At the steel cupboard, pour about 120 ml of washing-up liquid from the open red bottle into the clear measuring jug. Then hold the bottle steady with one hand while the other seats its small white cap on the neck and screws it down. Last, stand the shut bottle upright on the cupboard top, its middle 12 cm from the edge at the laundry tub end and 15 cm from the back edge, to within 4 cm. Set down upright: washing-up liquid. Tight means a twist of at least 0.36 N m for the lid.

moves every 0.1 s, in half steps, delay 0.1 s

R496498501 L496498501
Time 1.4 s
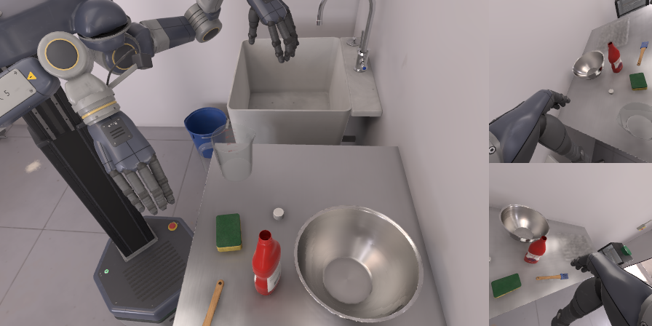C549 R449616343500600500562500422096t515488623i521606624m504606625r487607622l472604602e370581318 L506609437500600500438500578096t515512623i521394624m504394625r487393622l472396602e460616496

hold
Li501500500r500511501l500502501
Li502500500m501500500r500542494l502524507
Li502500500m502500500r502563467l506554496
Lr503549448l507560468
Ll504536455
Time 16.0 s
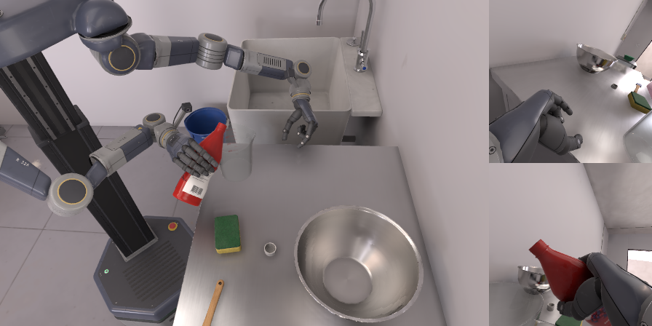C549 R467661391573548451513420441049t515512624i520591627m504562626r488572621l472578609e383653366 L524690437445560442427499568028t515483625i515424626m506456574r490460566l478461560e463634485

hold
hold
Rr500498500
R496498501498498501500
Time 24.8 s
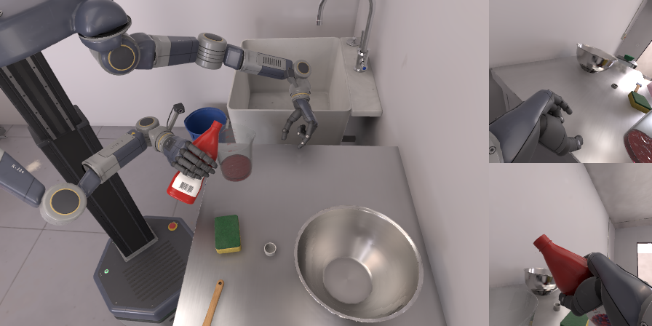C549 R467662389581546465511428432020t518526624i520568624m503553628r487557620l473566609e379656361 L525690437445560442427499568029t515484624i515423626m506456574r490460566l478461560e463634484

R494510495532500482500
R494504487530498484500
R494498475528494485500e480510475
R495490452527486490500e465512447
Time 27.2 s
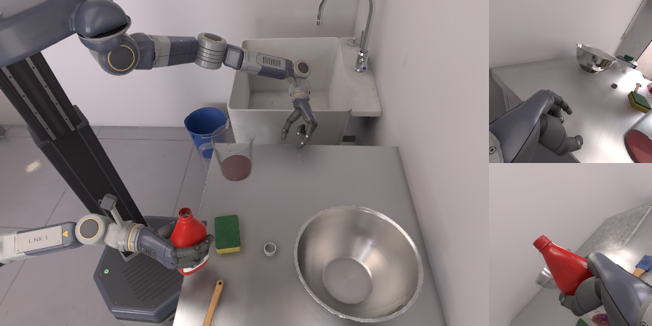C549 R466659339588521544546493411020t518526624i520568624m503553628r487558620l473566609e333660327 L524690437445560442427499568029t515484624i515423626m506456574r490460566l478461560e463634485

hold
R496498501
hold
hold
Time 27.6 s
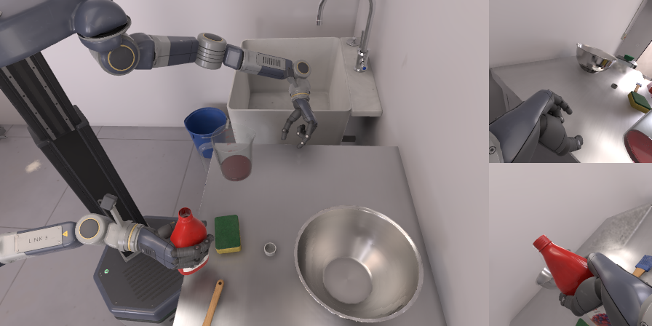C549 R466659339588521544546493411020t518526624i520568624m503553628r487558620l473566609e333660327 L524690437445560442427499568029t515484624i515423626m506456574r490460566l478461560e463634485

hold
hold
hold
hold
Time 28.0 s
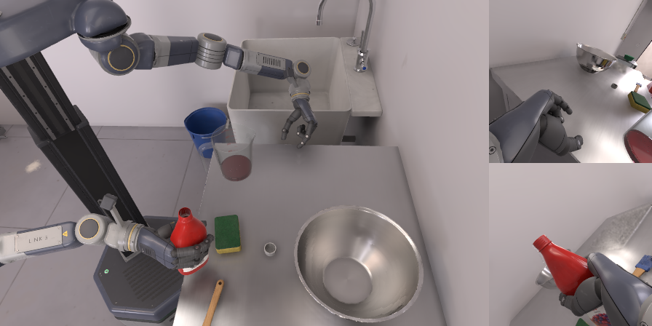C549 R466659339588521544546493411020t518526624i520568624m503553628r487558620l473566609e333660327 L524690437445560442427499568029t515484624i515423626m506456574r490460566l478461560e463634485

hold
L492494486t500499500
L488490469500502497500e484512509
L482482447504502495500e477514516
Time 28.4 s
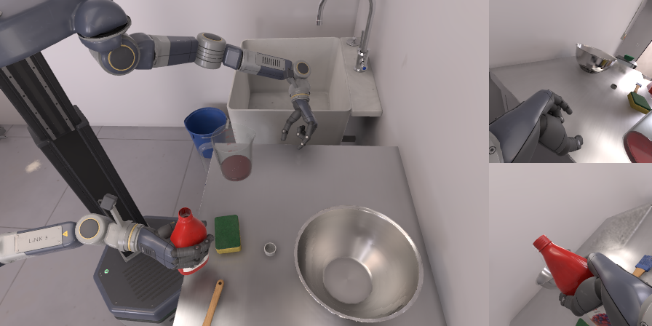C549 R466659339588521544546493411020t518526624i520568624m503553628r487558620l473566609e333660327 L523689433445560443428499569028t515483624i515423626m506456574r490460566l478461560e461635486

L477476426505502494500e479504519
L472474412506502491500e489498515
L470474406506502491500e494494509
L470472406506502491500
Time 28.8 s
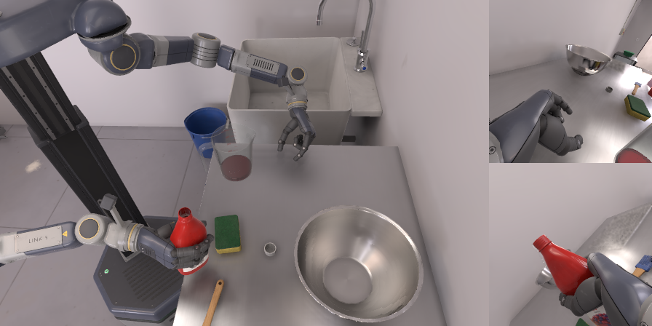C549 R466659339588521544546493411020t518526624i520568624m503553628r487558620l473566609e333660327 L519685415447566447429500570028t515483624i515423626m506456574r490460566l478461560e458635490

L470472406506502491500
L470474406506502491500
L470478409504502492500e527482483
L472488415504502492500
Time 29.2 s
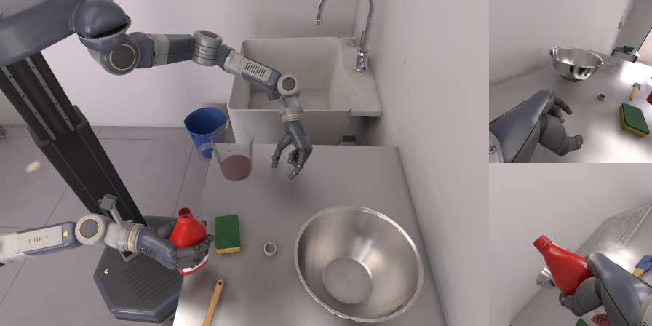C549 R466659339588521544546493411020t518526624i520568624m503553628r487558620l473566609e333660327 L513680394451572451430501571028t515483624i515423626m506456574r490460566l478461560e461632488

L473498421504502492500
L474506425505502494500
L474514428505502494500e531492464
L475516430503502493500e529492462
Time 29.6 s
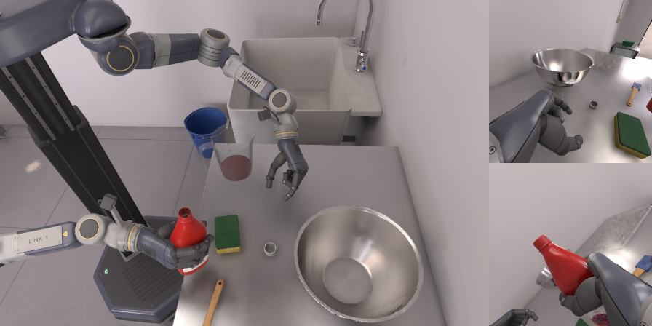C549 R466659339588521544546493411020t518526624i520568624m503553628r487558620l473566609e333660327 L508681377453576455432501573028t515483624i515423626m506456574r490460566l478461560e468630481

L475516430503502493500
L476516431505502494500
L474516432505502494500
L477514436503500493500
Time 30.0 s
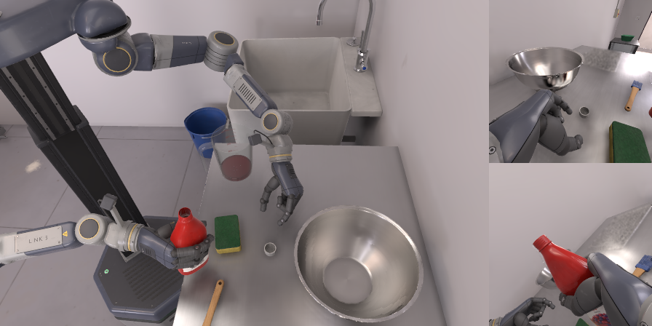C549 R466659339588521544546493411020t518526624i520568624m503553628r487558620l473566609e333660327 L502686360456580459433502574028t515483624i515423626m506456574r490460566l478461560e474628471

L477512440503500493500e524486451
L483508456e522484455
L488506472502500496500e512492469
L494502487e506500484
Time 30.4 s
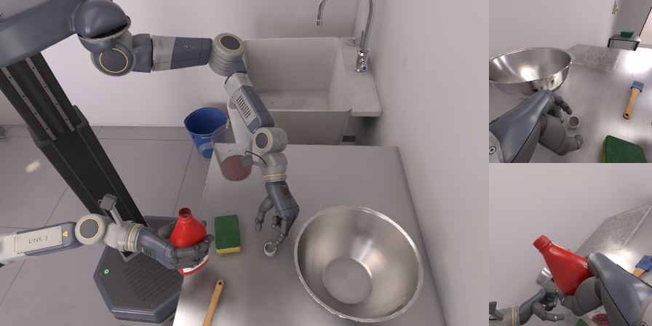C549 R466659339588521544546493411020t518526624i520568624m503553628r487558620l473566609e333660327 L500688352459582460433503574028t515483624i515423626m506456574r490460566l478461560e478626463

Le501502494
hold
hold
hold
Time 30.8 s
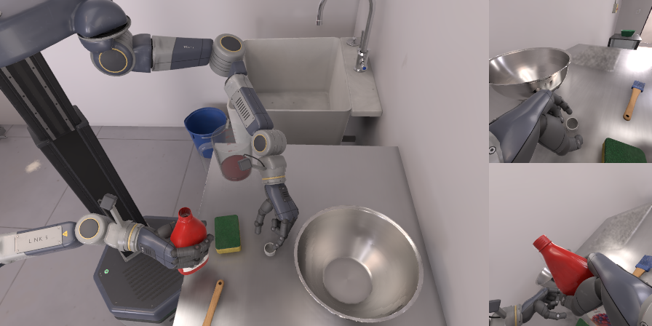C549 R466659339588521544546493411020t518526624i520568624m503553628r487558620l473566609e333660327 L500688351459582460433503574028t515483624i515423626m506456574r490460566l478461560e478626462

hold
hold
hold
hold
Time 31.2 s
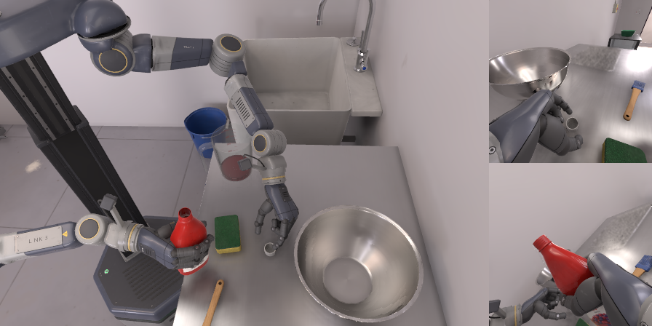C549 R466659339588521544546493411020t518526624i520568624m503553628r487558620l473566609e333660327 L500688351459582460433503574028t515483624i515423626m506456574r490460566l478461560e478626462

hold
hold
hold
hold
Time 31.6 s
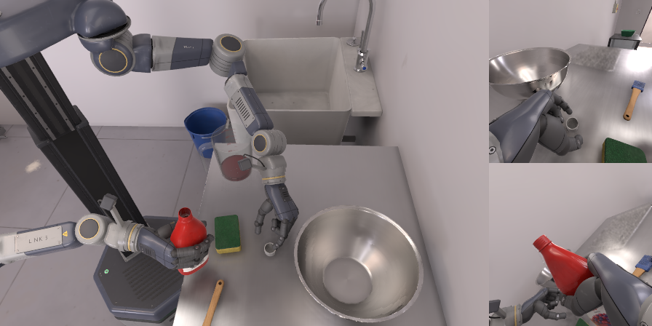C549 R466659339588521544546493411020t518526624i520568624m503553628r487558620l473566609e333660327 L500688351459582460433503574028t515483624i515423626m506456574r490460566l478461560e478626462

L499504498
L500510497
L501516494
L503520493
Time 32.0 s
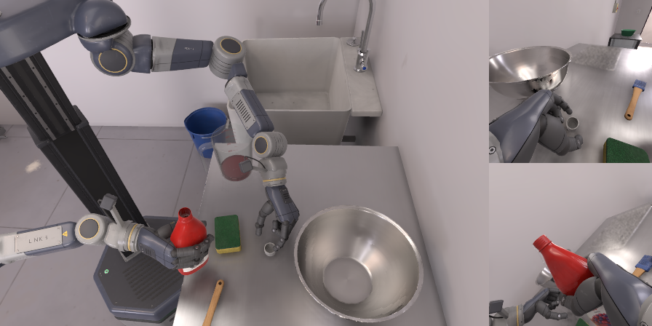C549 R466659339588521544546493411020t518526624i520568624m503553628r487558620l473566609e333660327 L501691350459582460433503574028t515483624i515423626m506456574r490460566l478461560e478628461

L503522493
L501520492
L501516494500500500500
L500510497
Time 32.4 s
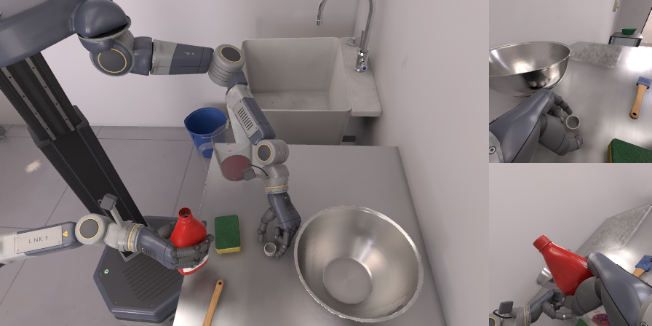C549 R466659339588521544546493411020t518526624i520568624m503553628r487558620l473566609e333660327 L502696349459582460433503575028t515483624i515423626m506456574r490460566l478461560e477632458

L499504498
L497500500
hold
hold
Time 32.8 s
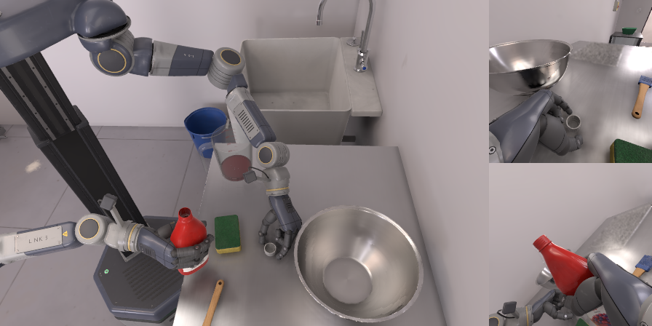C549 R466659339588521544546493411020t518526624i520568624m503553628r487558620l473566609e333660327 L502697348459582460433503575028t515483624i515423626m506456574r490460566l478461560e477633458

Lt500495500i500506500
hold
Lt500495500i500507500
Lt500496500i500507500
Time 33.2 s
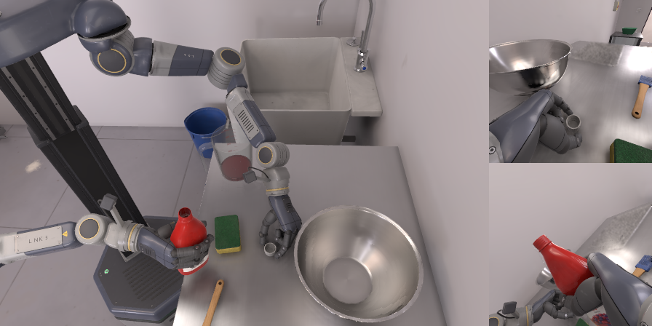C549 R466659339588521544546493411020t518526624i520568624m503553628r487558620l473566609e333660327 L502697348459582460433503575020t515478624i515429626m507456574r490460566l478461560e477633458

Lt500496500i500507500
Lt499496500i500507500
Lt500499500i500504499
Lt500495499i501507498m500500499r500500499l501500499
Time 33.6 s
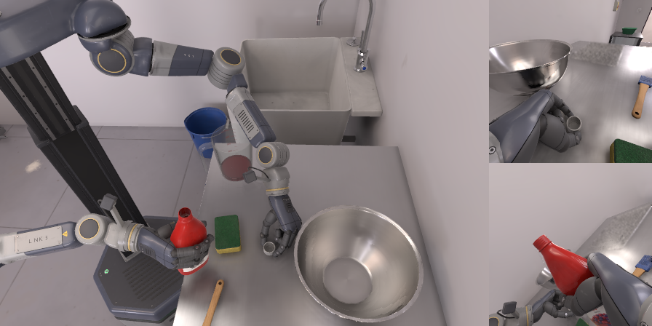C549 R466659339588521544546493411020t518526624i520568624m503553628r487558620l473566609e333660327 L502697348459582460433503575016t515477625i515435626m507456574r490460566l478461560e477633458

Lt501490498i502511497m500500497r500500497l501500497
Lt501487497i502511497
Lm500500497r500500497l501500497
Lt501486497i502512497m500500497r500500497
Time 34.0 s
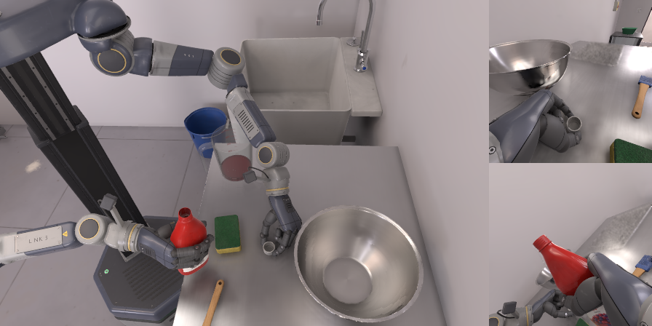C549 R466659339588521544546493411020t518526624i520568624m503553628r487558620l473566609e333660327 L502697348459582460433503575014t515476624i516436626m507456571r490460563l479461557e477633458

Lt501487497m500500497r500500497l500500498
Li501513496m500500497r500500497l500500498
hold
L497494502m500500497r500499497l500499498e505490497
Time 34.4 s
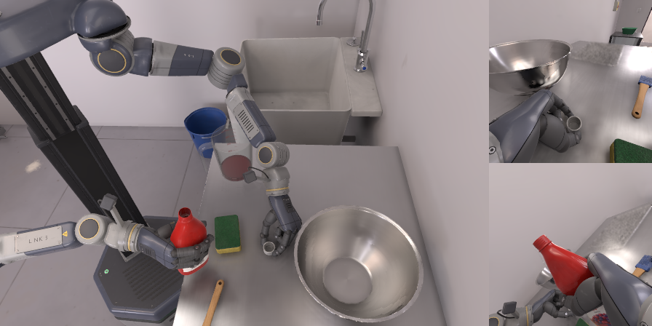C549 R466659339588521544546493411020t518526624i520568624m503553628r487558620l473566609e333660327 L502697348459582460433503575014t515476624i515436626m507456567r490460559l479460554e477633458

L496488505500498497500
L496480512505496494500m500500497l500499498
L497472524510494490500m500500497r499499498
L505470538514494485500
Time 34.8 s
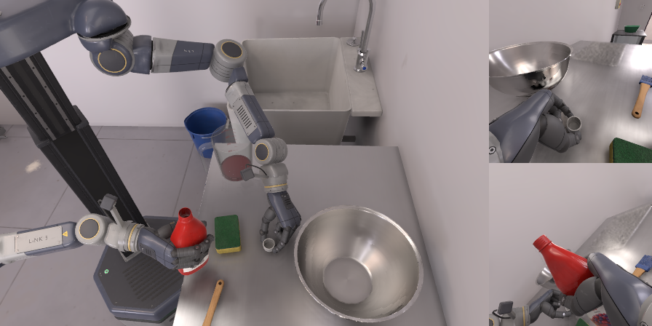C549 R466659339588521544546493411020t518526624i520568624m503553628r487558620l473566609e333660327 L502693351464585462431503573014t515476624i515436626m507456564r490459557l478459552e480623460

L515474553519494479500
L523480560523492477500m500499499r500498499l500499499
L523484557525492477500e507404485
L523488550525492477500e498462504
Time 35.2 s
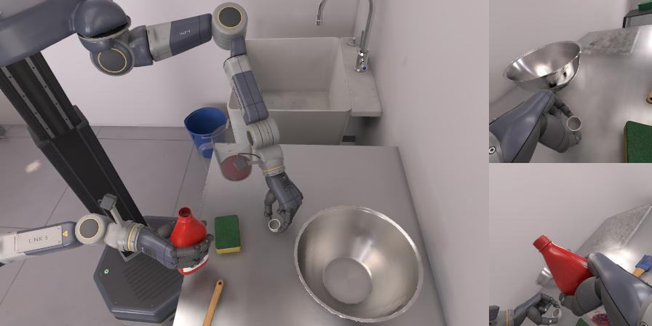C549 R466659339588520544546494411020t518526624i520568624m503553628r487558620l473566609e333660327 L508689365483596478428503569015t515476624i515436626m507455562r490457556l478458551e482600459

L526494543525490477500e496496512
L529496538525490477500
L529496534527490476500
L528498532527490476500
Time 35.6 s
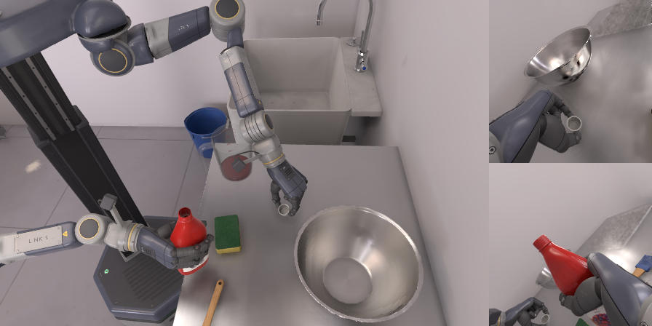C549 R466659339588521544546493411020t518526624i520568624m503553628r487558620l473566609e333660327 L515689374499600494424503565015t515476624i515436626m507455562r490457556l478458551e482599461

L528498532527490476500e506492474
L529498531527490479500e507490468
L534500530528490480500e506490464
L535504532529490479500e507496458
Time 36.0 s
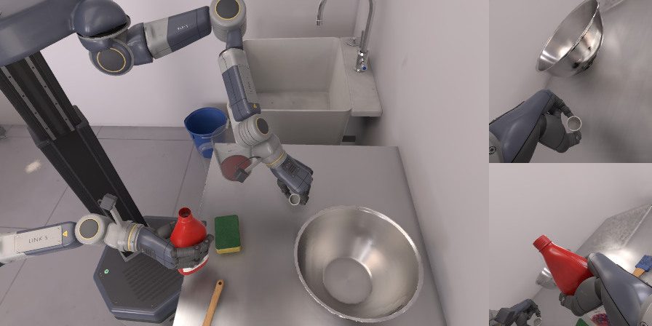C549 R466659339588521543546493411020t518526624i520568624m503553628r487558620l473566609e333660327 L524689382516597518419503558015t515476624i515436626m507455562r490457556l478458551e483597455

L537502528529490479500e506498454
L537502528529490479500e506510454
L537504528529490479500e506528467
L536506526529490482500e505540469
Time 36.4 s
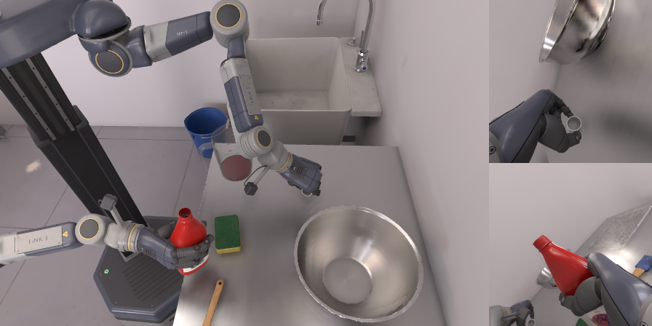C549 R466659339588521544546493411020t518526624i520568624m503553628r487558620l473566609e333660327 L533689388527588538415503553015t515476624i515436626m507455562r490457556l478458551e484599447

L534508527529490482500e502544469
L527508520526492484500e501540470
L518504512519494489500e499522471
L510500507511496495500
